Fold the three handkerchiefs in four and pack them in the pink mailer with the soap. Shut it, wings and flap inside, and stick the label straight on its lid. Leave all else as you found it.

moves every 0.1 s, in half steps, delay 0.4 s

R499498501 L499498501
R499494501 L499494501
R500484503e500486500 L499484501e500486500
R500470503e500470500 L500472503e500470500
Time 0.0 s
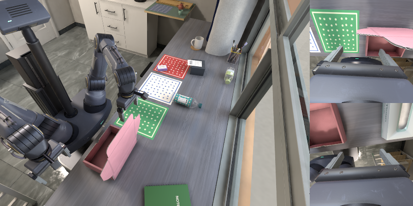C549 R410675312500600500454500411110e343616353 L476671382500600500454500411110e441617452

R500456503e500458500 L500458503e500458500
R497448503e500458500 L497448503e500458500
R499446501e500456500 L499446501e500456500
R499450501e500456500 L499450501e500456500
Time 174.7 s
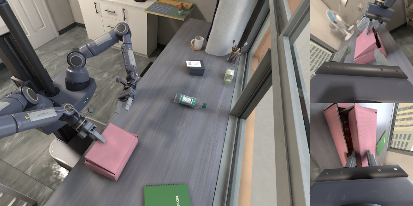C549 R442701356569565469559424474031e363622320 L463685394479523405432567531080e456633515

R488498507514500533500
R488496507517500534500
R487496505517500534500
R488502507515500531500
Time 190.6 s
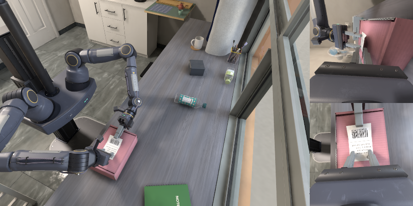C549 R450705344523582553592499462039e359648310 L457702361462521410509598519012e466647478

L508498523
L518490543501500502500
L522458554
L521428553
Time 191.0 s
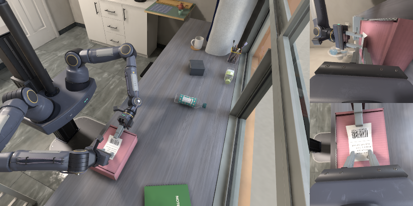C549 R450705344523582553592499462039e359648310 L457701361462521410509598519012e466646478

L525422564
L531434579e476446560
L538446591
L538456591
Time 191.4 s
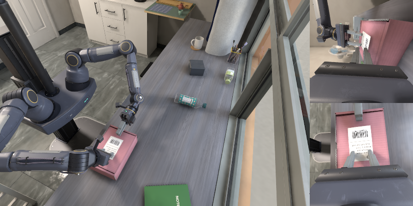C549 R450705344523582553592499462039e359648310 L460698368462521410508598520012e465642484

L521476557
L508490523
hold
hold
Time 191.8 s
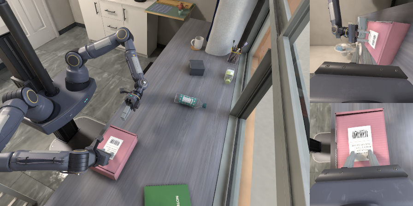C549 R450705344523582553592499462039e359648310 L467683383462521410508598520012e460629496

hold
L498498501
R501496506499500503500
R505482513
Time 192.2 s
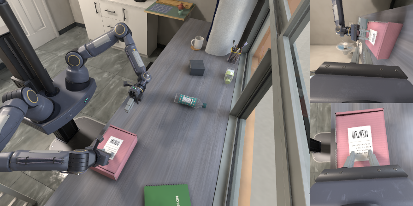C549 R450705344523582553592499462039e359648310 L470680391462521410508598520012e458626500

R512476530499500503500
R518484547e527494507
R518502547e526506506
R509514527
R501518511
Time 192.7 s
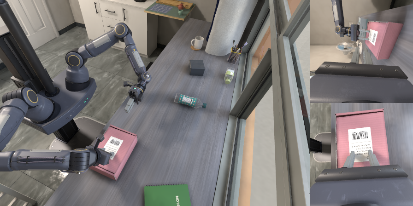C549 R451704345522582553592500461040e360647310 L470680390462521410508598520012e458626500

R499514503
R498502501
R498490501
R502482512
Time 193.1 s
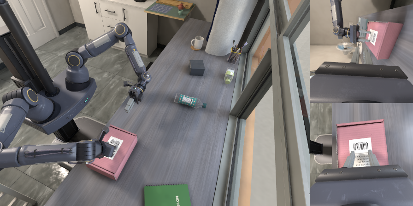C549 R454703352521582552592501462040e364647311 L470680391462521410508598520012e458626500

R513480534
R518490547
R517504546
R511514531
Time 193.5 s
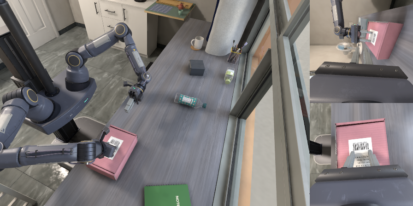C549 R454704353521582553592501461040e364647311 L470680390462521410508598520012e458626500

R504520516
R499516503
hold
hold
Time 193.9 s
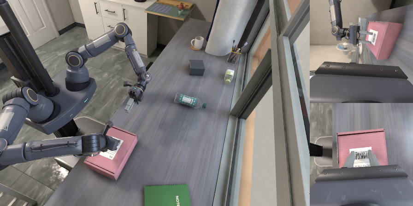C549 R457703361521582552592501461040e369645313 L470680391462521410508598520012e458626500

hold
R493466492501502502500e493492500
R488426479e484474500
R479410455
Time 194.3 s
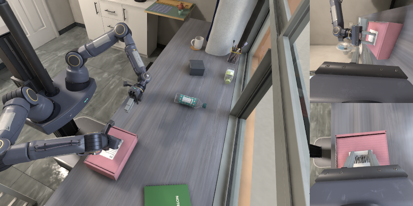C549 R458705362522582553592500461040e370646313 L470680391462521410508598520012e458626500

R468430433
R465438419
R464442417
R464442417
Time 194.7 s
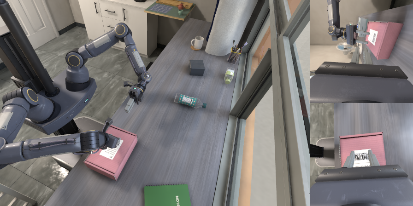C549 R457695359522582553592501461040e368644313 L470680390462521410508598520012e458626500

R462442418e474488499
R463444420e481492499
R466448425
R477466451
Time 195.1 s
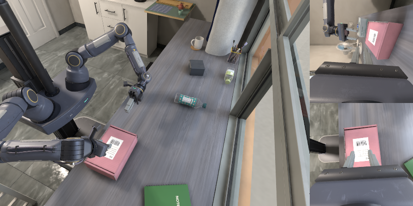C549 R450683342522582553592501461040e359638312 L470680390462521410508598520012e458626500

R491488484
hold
hold
hold
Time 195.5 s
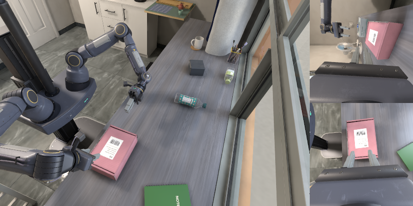C549 R443671326522582553592501460040e354635312 L470680390462521410508598520012e458626500

hold
hold
hold
hold
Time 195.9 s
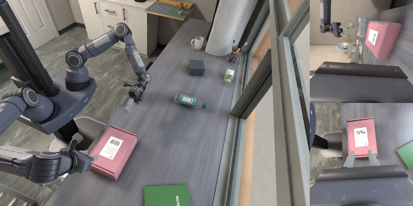C549 R442671325522582553592501461040e354634313 L470680390462521410508598520012e458626500

hold
hold
hold
hold
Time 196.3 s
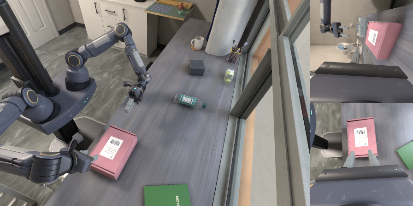C549 R442671325522582553592501461040e354634313 L470680390462521410508598520012e458626500

hold
hold
hold
hold
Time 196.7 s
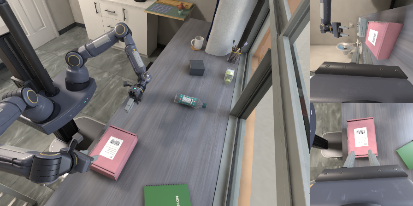C549 R442671325522582553592501461040e354634313 L470680390462521410508598520012e458626500

done
